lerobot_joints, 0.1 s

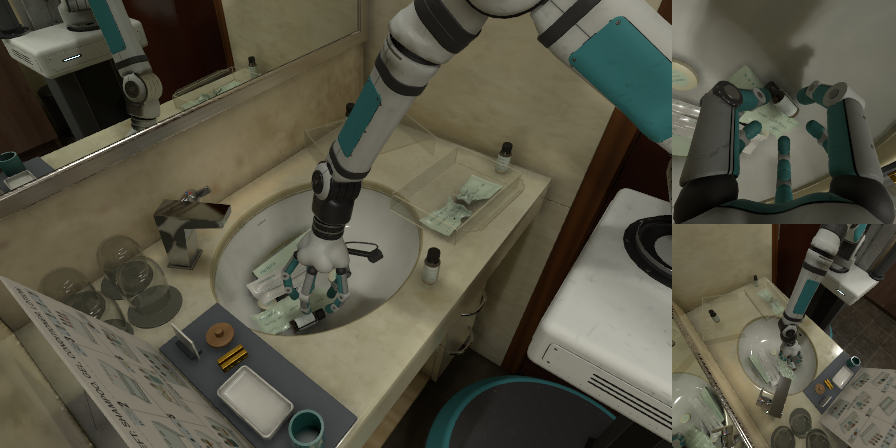R joints -15 47 107 43 28 -97, 542 208 737, 0 32 -95, 29 90 31, 61, tips 0 -38 147, 36 -12 146, 23 31 147, -23 31 147, -37 -12 147. Torso joints 643. Base. Camera 149 565 1416, 50 -54 -68, -76 -65 -4
{"j1.pos": -14.6, "j2.pos": 47.1, "j3.pos": 106.9, "j4.pos": 42.6, "j5.pos": 27.7, "j6.pos": -96.6, "grip.pos": 38, "thumb_x.pos": 0.0, "thumb_y.pos": -38.3, "thumb_z.pos": 146.8, "index_x.pos": 36.2, "index_y.pos": -12.1, "index_z.pos": 146.4, "middle_x.pos": 22.9, "middle_y.pos": 30.7, "middle_z.pos": 146.6, "ring_x.pos": -22.8, "ring_y.pos": 31.3, "ring_z.pos": 146.5, "little_x.pos": -36.7, "little_y.pos": -12.0, "little_z.pos": 146.5, "t1.pos": 642.9, "forward.pos": 0.0, "left.pos": 0.0, "turn_left.pos": 0.0}

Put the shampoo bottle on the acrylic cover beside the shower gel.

{"j1.pos": -15.2, "j2.pos": 51.8, "j3.pos": 104.2, "j4.pos": 42.5, "j5.pos": 25.8, "j6.pos": -96.0, "grip.pos": 38, "thumb_x.pos": 0.0, "thumb_y.pos": -39.0, "thumb_z.pos": 147.0, "index_x.pos": 36.3, "index_y.pos": -12.1, "index_z.pos": 146.3, "middle_x.pos": 23.0, "middle_y.pos": 30.7, "middle_z.pos": 146.5, "ring_x.pos": -22.8, "ring_y.pos": 31.4, "ring_z.pos": 146.5, "little_x.pos": -36.2, "little_y.pos": -11.8, "little_z.pos": 146.4, "t1.pos": 642.9, "forward.pos": -0.1, "left.pos": 0.1, "turn_left.pos": 0.0}
